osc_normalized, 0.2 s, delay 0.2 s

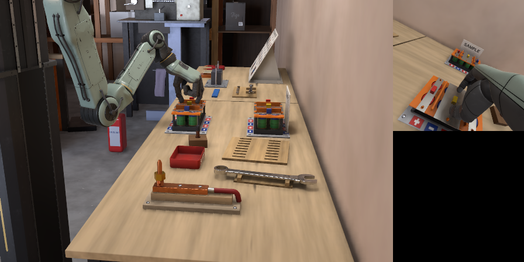R 255 481 104, -5 18 -98, 98 22 -1, 25, tips 19 26 148, 20 87 150, 8 53 88, -14 48 79. Base. Camera 916 -1054 513, -36 88 -31, 92 38 0

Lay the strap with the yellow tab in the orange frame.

[-0.049, -0.095, 0.215, 0.107, -0.053, -0.001, 0.57, 0.000, 0.000, 0.000, 0.000, 0.000, 0.000, 0.000, 0.000, 0.000, 0.000, 0.000, 0.000, 0.000, 0.000, 0.000]
